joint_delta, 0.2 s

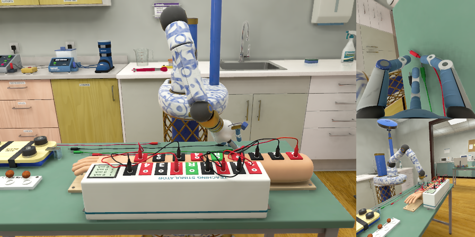R joints 11 57 20 106 27 50 33, 384 186 838, -45 57 -69, 42 -54 -73, 24, tips 0 -20 147, 17 10 147, -18 10 147. Torso joints 580. Base. Camera 1356 -24 1297, -94 -1 -34, -1 100 -2

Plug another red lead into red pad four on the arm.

R499503500501501494498499i501500500m500500500 B500500500
